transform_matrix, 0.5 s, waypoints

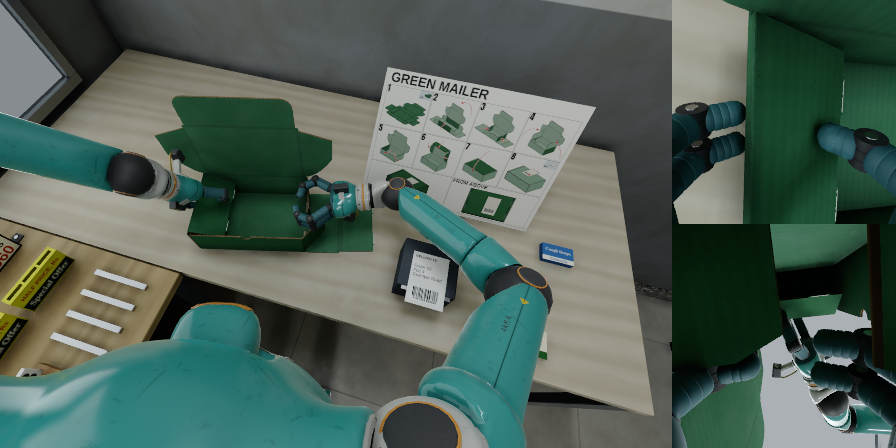R 479 -35 80, -4 97 -22, -100 -3 6, 30, tips 0 -23 128, 12 25 130, -12 24 130. L 482 168 60, 38 -17 -91, 4 -98 20, 45, tips 0 30 132, 12 -31 137, -12 -32 137. Base. Camera 99 -154 706, 47 3 -88, 8 -100 1
right matrix: -0.053 -0.998 -0.038 0.479 -0.224 -0.025 0.974 -0.035 -0.973 0.060 -0.222 0.080; gripper: 0.030; thumb: 0.000 -0.023 0.128; index: 0.012 0.025 0.130; middle: -0.012 0.024 0.130
left matrix: 0.925 0.038 0.379 0.482 0.111 -0.979 -0.171 0.168 0.364 0.200 -0.910 0.060; gripper: 0.045; thumb: 0.000 0.030 0.132; index: 0.012 -0.031 0.137; middle: -0.012 -0.032 0.137
base: 0.000 0.000 0.000

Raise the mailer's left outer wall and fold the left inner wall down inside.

right matrix: -0.071 -0.997 -0.038 0.478 -0.211 -0.022 0.977 -0.037 -0.975 0.077 -0.208 0.064; gripper: 0.033; thumb: 0.000 -0.026 0.129; index: 0.012 0.024 0.130
left matrix: 0.868 0.046 0.495 0.494 0.087 -0.994 -0.060 0.171 0.489 0.096 -0.867 0.043; gripper: 0.025; thumb: 0.000 0.020 0.127; index: 0.012 -0.020 0.128; middle: -0.012 -0.020 0.129
